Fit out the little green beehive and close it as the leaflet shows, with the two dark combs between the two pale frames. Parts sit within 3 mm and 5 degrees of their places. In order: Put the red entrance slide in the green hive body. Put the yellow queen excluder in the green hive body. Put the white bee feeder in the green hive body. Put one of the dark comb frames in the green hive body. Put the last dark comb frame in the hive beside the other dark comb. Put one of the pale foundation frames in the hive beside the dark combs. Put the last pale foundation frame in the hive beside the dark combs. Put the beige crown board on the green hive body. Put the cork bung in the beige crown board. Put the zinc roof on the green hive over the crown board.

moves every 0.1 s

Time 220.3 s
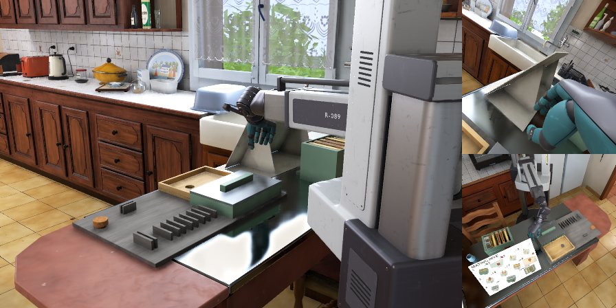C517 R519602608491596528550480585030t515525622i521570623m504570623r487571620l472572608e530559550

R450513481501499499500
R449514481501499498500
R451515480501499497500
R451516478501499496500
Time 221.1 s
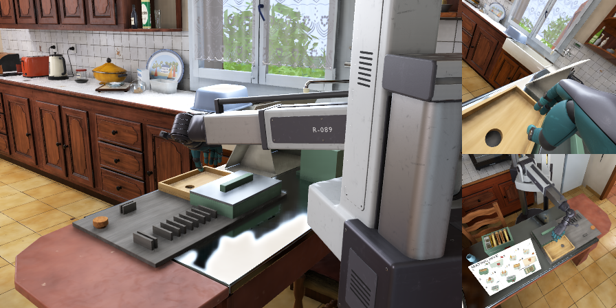C517 R477615589505595530545471584030t515525622i521570623m504570623r487571620l472572608e488572536

R452516476501501489500
R455516477501501488500
R460514479501500487500
R470514483501500489500
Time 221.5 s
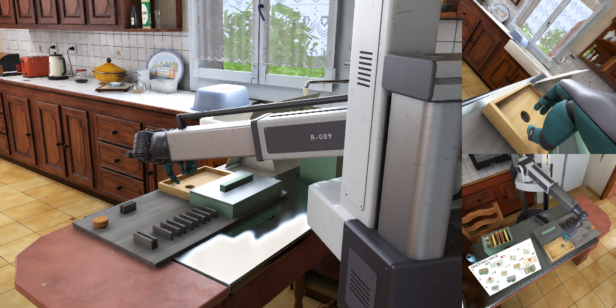C517 R459622580522592532540461583030t515525622i521570623m504570623r487571620l472572608e464581528

R481512489500500492500
R491507496500500496500
hold
hold
R501500501
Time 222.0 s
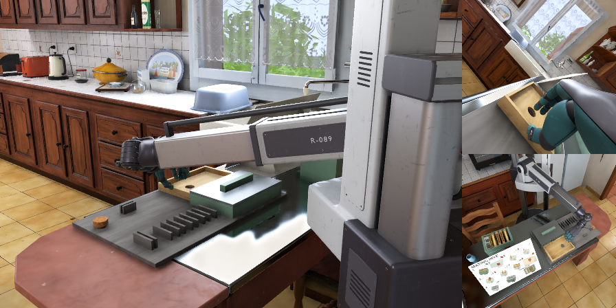C517 R456624578527590533538459583030t515525622i521570623m504570623r487571620l472572608e457585525

R500501501
R501508501
R501515501
R501518501
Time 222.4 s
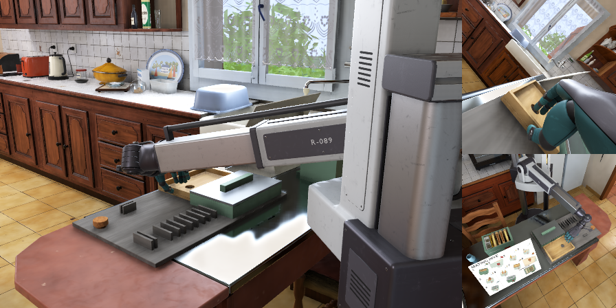C517 R456628578527591533538459583030t515525622i521570623m504570623r487571620l472572608e457588525

R501515501
R501509501
hold
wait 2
Rt500502501i500494500m500496500r500496500l500495500
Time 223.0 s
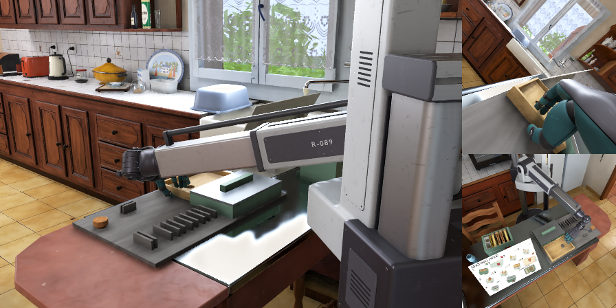C517 R456631577527591533538459583029t515526621i521570623m504570623r487571620l472572608e457591526

Rt500504501i500493500m500494500r500495500l500493500
Ri500493500r500495500
Rt500505500i500494499m500494500r500495500l501494500
Rt500505500i500495499m500494500r500495500
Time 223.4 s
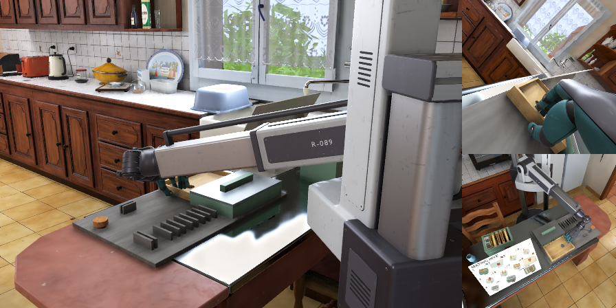C517 R456631578527591533538459583018t515530622i521562623m504564623r487565620l472565608e457591526

Rt500505500i501500500m500494500r500495500l500496500
Rt500505500i500501500m500494500r500495500l500496500
Rt500505500m500494500r500495500l500496500
Rt500499500i500501501m500494500r500495500l500496500
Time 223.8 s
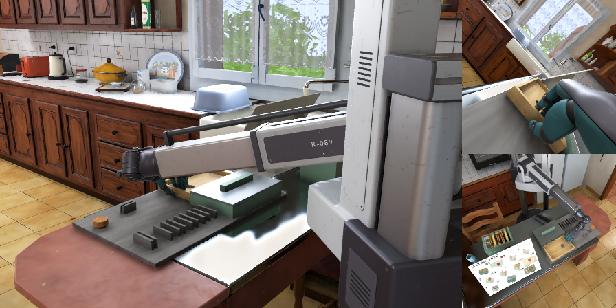C517 R456632578527591533538459583010t515535623i521563623m504556623r487559620l472560608e457592526

Rt500502499m500499499r500496500l500496500
Rt501513495i500495499m501497498
Rt503525489i499488497m501495497
Rt504530484i499484495m501492495
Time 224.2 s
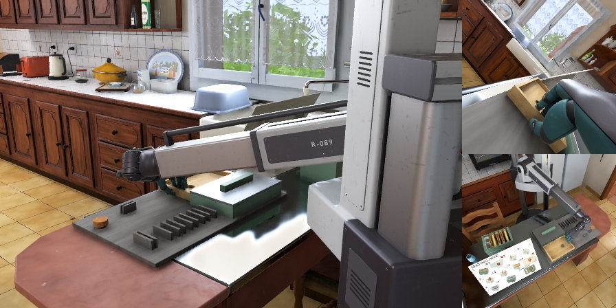C517 R456632578527591533538459583006t515538621i521562623m504556623r487555620l472556607e457592526

Rt503527485m500491495
Rt503526487i499483495m500489495r500499500
hold
Rm501488495
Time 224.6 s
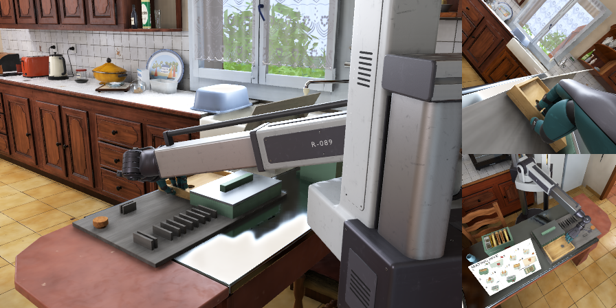C517 R456632578527591532538459583004t515539621i520562623m503555623r487555620l472556607e457592526

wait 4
R501499501
hold
hold
R501491501
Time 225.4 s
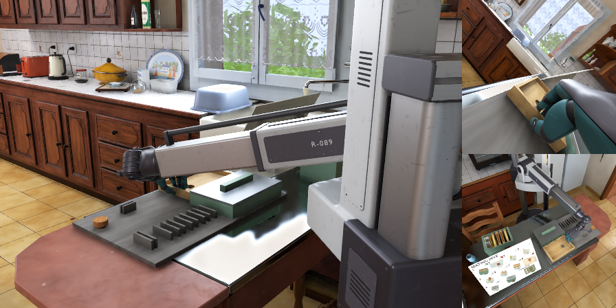C517 R456631578527591532538459583004t515539621i520561622m503555623r487555620l472556607e457591526

R501483501
R501478500t502526487r501495498
R501478500
R500480501
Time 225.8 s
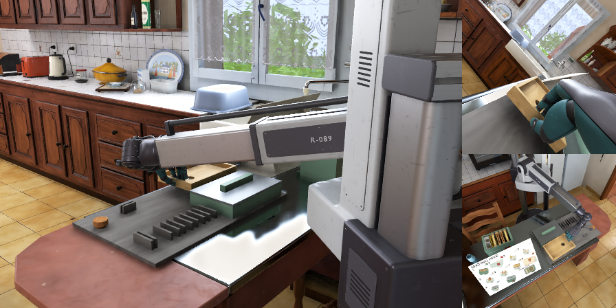C517 R456623577527591532538459583004t515539621i520561622m503555623r487554619l472556607e457585526

R500486501
R500492501
R501497501
hold
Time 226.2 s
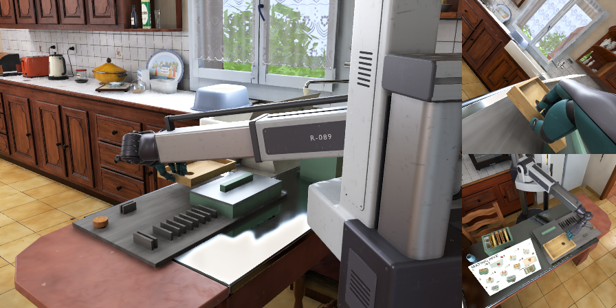C517 R456620578527591532538459583004t515538621i520561622m503555623r487554619l472556607e457581526

hold
R501488501
R501474501
R503460501
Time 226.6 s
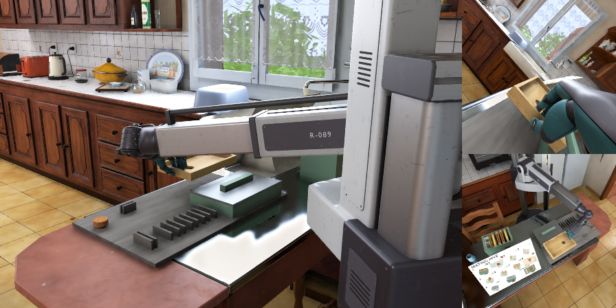C517 R456613578527591532538459583004t515538621i520560622m503555623r487553619l472556607e458577526

R504451502
R506445503
R509444503
R513445504
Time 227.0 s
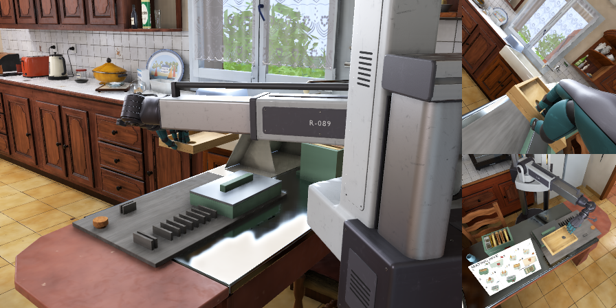C517 R459591578526591532538460583004t515538621i520560622m503555623r487553619l472556607e460559526

R516446506
R520449508501501499500t501525487i501485495m502489493
R525451509
R531456511501502499500
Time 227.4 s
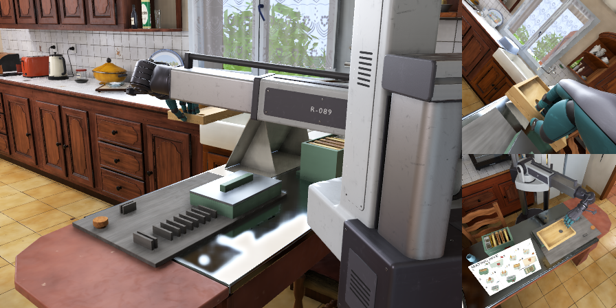C517 R468570581527591532539459583004t515538621i522559622m505555623r487554619l472556607e467540528

R537460512i499487496
R543467514
R547474515500502499500
R550482516
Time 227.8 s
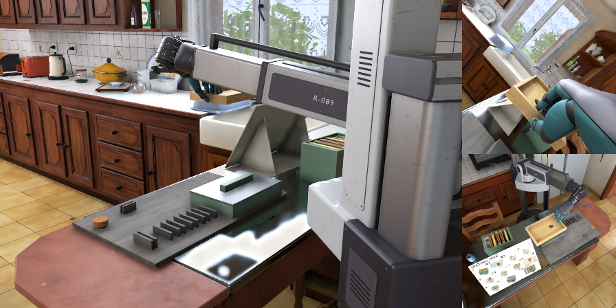C517 R486558586528591531541460582004t515539621i521560622m505555623r487554620l472556607e482529532

R552489517501502499500
R553497517501502500500
R554503517501502499500
R552508517501502499500
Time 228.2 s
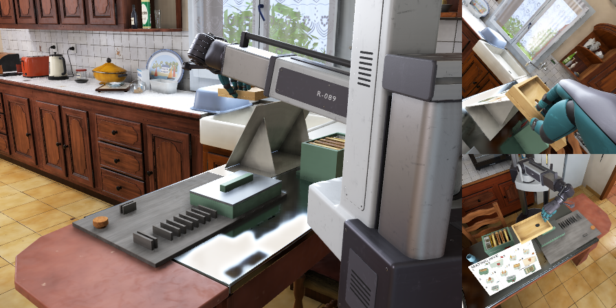C517 R508557593529591530543460581004t515539621i521560622m505555623r487554620l472556607e501527537

R553511517501502499500
R552515516501502499500
R551518516501502499500
R549520515500502500500t501524488i499486496r501495498
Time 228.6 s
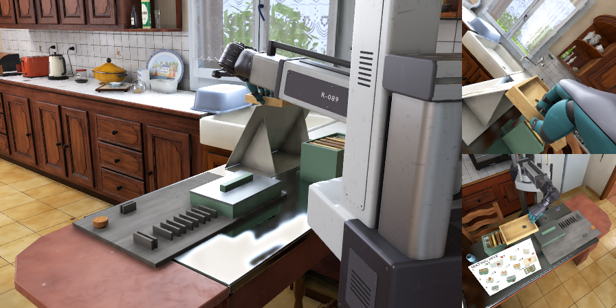C517 R529564599530591530545459580004t515539621i521560622m505555623r487554620l472556607e519533541

R548521515500502500500
R548524515501502499500
R547525515501502499500
R546528514
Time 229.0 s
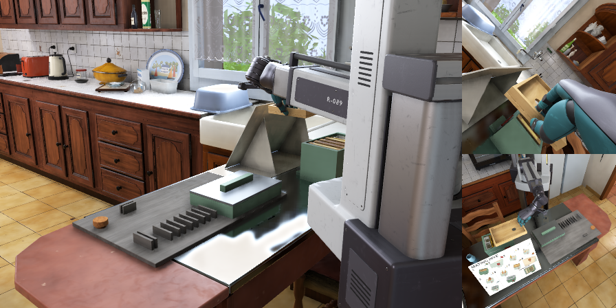C517 R549574605530591529547460579004t515538621i521559622m505555622r488554619l472556607e536541545

R545529514500502499500
R545531514
R543531514501502500500
R539531512
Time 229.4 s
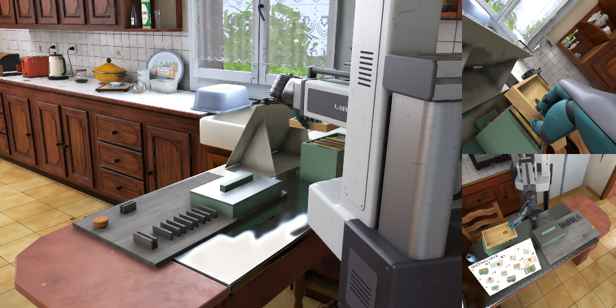C517 R567587610531591528549460577004t515538621i521559622m505555622r488554619l472556607e550552549

R533529510501501499500
R524525508500501499500
R516519506
R507510503
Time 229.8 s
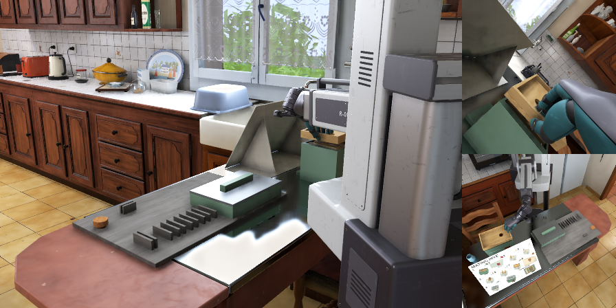C517 R576597613531591527549460577004t515538621i521559622m505555622r488554619l472556607e558560552

R503503501
Rt502525488
hold
hold
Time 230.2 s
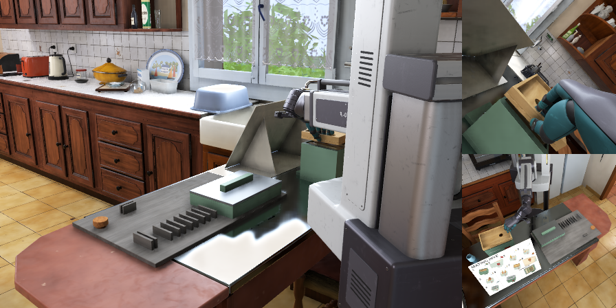C517 R576597613531591527549460577004t515538621i521559622m505555622r488554619l472556607e559561552

R500501501500502501500
R500503500500503502500
R501503500500503502500
R501502500500502502500
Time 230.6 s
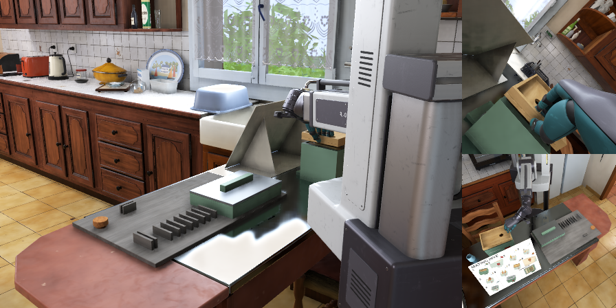C517 R576598612530592526553462575004t515538621i521559622m505555622r488554619l472556607e559561553

R501501501
hold
hold
hold
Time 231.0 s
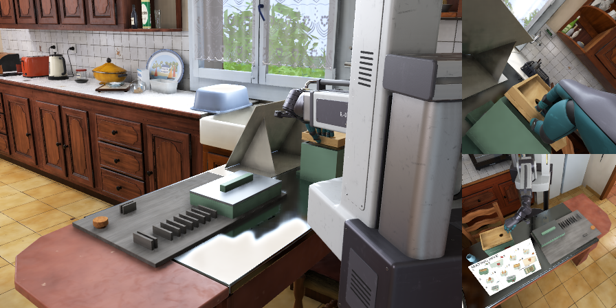C517 R576599612529592526554462575004t515538621i521559622m505555622r488553619l472556607e559561553

R500502500
R500505500t503525488i500488496r500494497
R501506501
R501504501
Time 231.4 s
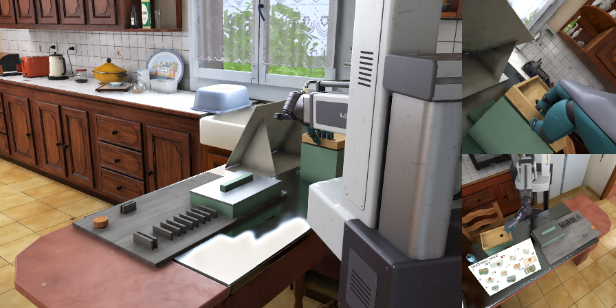C517 R576601612529592526554462575004t516538621i522560622m505555622r487553619l472556607e559562553

R501504501
R500504501m499489495r501496498
hold
hold
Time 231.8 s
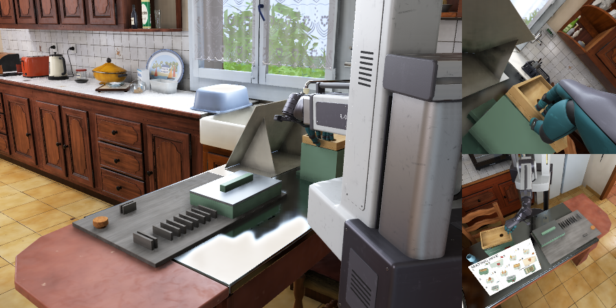C517 R576602612529592526554462575003t516538621i522559622m502554622r487552618l472556607e558563553

Rt501524489m502491496r501497499
R501501501
hold
R501498501
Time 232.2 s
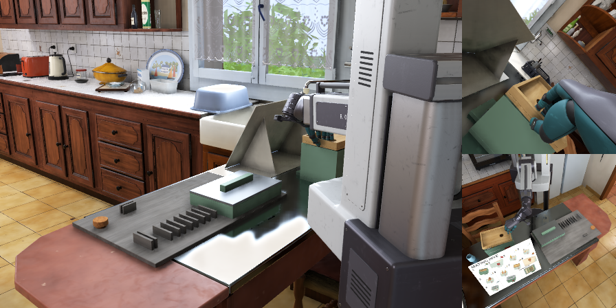C517 R576602612529592526554462575004t516539621i522560622m504555623r487552619l472556607e559563553

R501495501m500489494r501496498
R501493501
R501493501
Rm502491495
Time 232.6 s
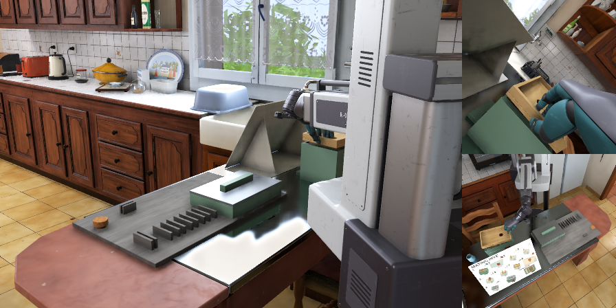C517 R576599612529592526554462575004t516538621i522560622m502554622r488552618l472556607e559561553

R500498501
hold
hold
R501501500501497500500t500523489m500489494r500497498
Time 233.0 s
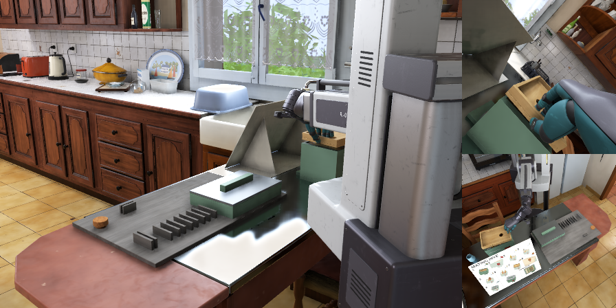C517 R576599612529592526554462575004t516538621i522560622m504554623r488553618l472556607e559561553

R502502499501495501500
R502503499501495501500
R501504500m502491495
R500506501
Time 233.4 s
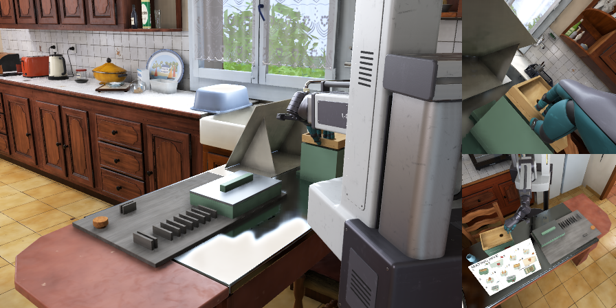C517 R577601612526592528550462578004t516538621i522560622m503554622r487553618l472556607e561562551

R500506501
hold
Rm502489494r501498499
R501500500500499499500
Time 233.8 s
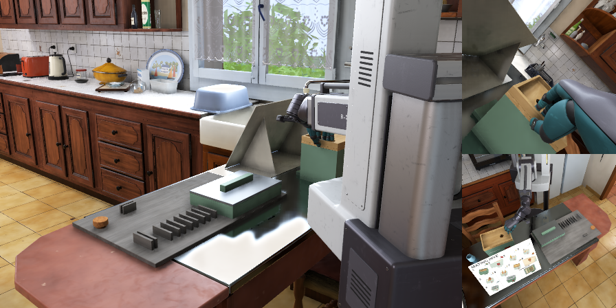C517 R576602612526592528550462578004t516538621i522560622m504555623r488553618l472556607e561563551

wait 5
R500501501
hold
hold
R501501501500500500500t499512495i499493498m499494497r500499500
Rt500499500i500499500m500499500r500499500
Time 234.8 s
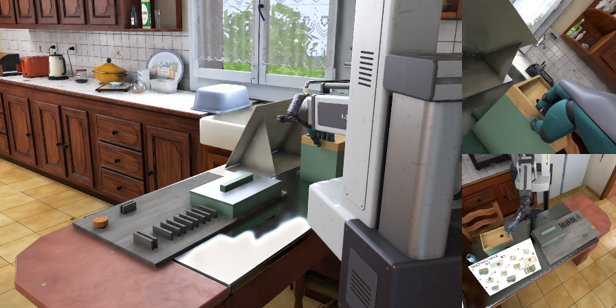C517 R577602612526592528549463579005t516538621i522561622m505555623r488554618l472556607e561563551

Ri500501500m500501500r500501500l500501500
R500501501500500500500t500499500
Ri500500499m501501500r500502500l500502500
Rt500499500i500501500l500502500
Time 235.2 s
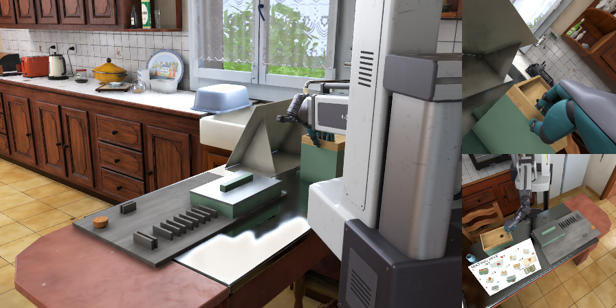C517 R576602612526593528549463579008t516537621i522562622m506557623r488555618l472557608e561564551

Rt500495500i500505500m501505499r500505500l500506500
Rt499489500i500511501m500514500r500511501l499511500
Ri499510500m499512499r500511501l501508500
Rt499494500i499505500m498507500r500508501l500508500
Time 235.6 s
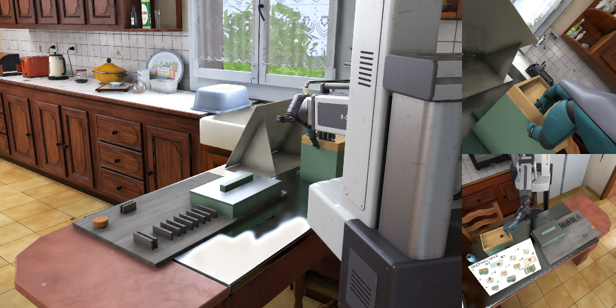C517 R576602612526592528549462579029t516527621i522572623m506569623r488566619l472567608e561564551

Rm498500500r500504500
Ri500498500
R501497501i500498500l500501500
R501492501t500501500i500497500
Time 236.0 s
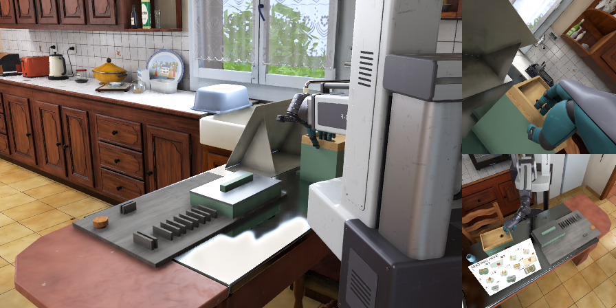C517 R576601612526592528549462579028t515526621i521571623m504568623r488568619l472570608e561563551

R501487501
R501482501i500498500
R501481501
R500484501
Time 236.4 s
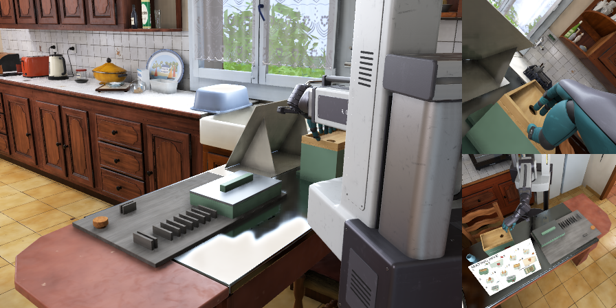C517 R577595612526592528549463579026t515527621i521569623m504568623r488568619l472570608e561558551

R500490501
R501495501
hold
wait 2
Rt500499501i500501501
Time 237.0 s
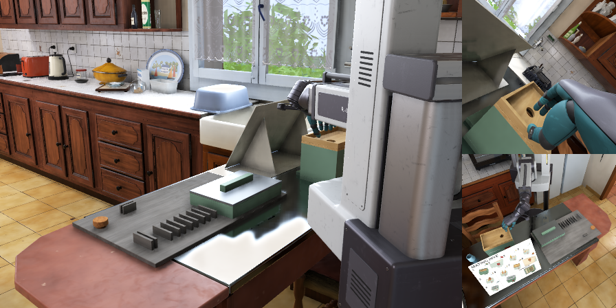C517 R577592612526592528549462579026t515527621i521568623m504568623r488568619l472570608e561556551

Rt499491502i498510501m500493497r500496499l500499500
Rt499478503i497523499m501483488r501484492l503489498
Rt500472501i495530496m501477477r502471477l507473488
Rt501474499i496525495m502477473r503470466l508468474
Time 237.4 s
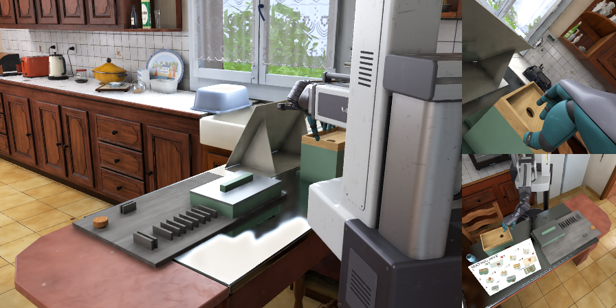C517 R577592612526592528549462579047t515509624i519589623m505552612r489553611l476559606e561556551

Rt500481497m501485479r502479468l506474469
Rm501493490r502491480l504487476
Rm500497493l502497489
Rm500498494r500499497l502499496
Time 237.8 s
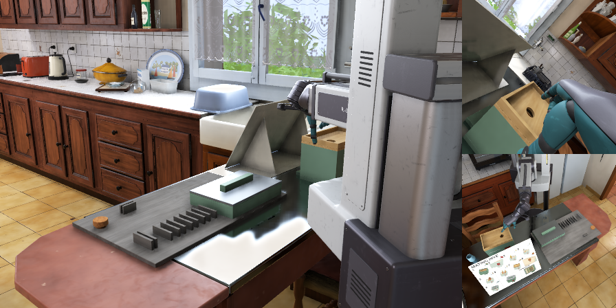C517 R577592612526592528549462579065t515490622i516603619m506537592r491532580l480533575e561556551

R500496502501500501500m500499495l502499497
R499488504502500501500
R499484505503500501500
R499485504503500501500
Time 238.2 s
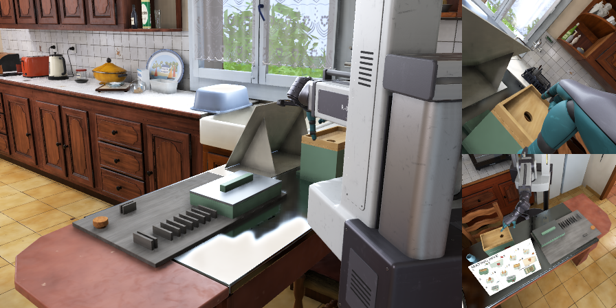C517 R576588613525592530550461578065t514490622i516603619m506536587r491531578l481532573e561553551

R500489503l501500499
hold
hold
Rl501501499
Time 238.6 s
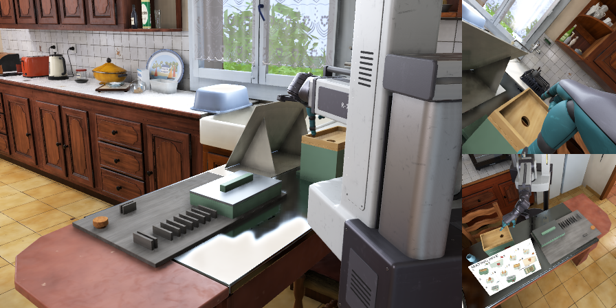C517 R576585614524592532550460577065t514490622i516603619m506536587r491531578l481532572e561551551

hold
B497497500
B490489500
Rl501500500 B482478500
